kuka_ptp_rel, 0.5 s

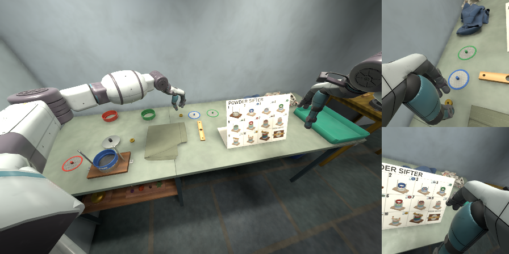R joints 86 49 -51 110 -128 90 -132, 751 -225 340, 0 0 -100, 100 0 0, 119, tips 21 -14 152, 30 130 154, 6 130 155. L joints 88 62 -75 88 73 -48 13, 809 414 147, 0 -1 -100, -96 26 0, 27, tips 21 -34 153, 30 -81 155, 6 -82 155. Torso joints 498. Base. Head 25 45. Camera 178 34 669, 65 30 -70, 42 -91 0

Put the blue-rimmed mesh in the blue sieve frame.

R: PTP_REL {A1 -0.13, A2 -0.01, A3 -0.07, A4 -0.04, A5 -0.05, A6 -0.08, A7 0.01}
L: PTP_REL {A1 0.79, A2 -15.75, A3 1.25, A4 -23.55, A5 9.82, A6 0.91, A7 -21.51}
L: GRIP(27.1)
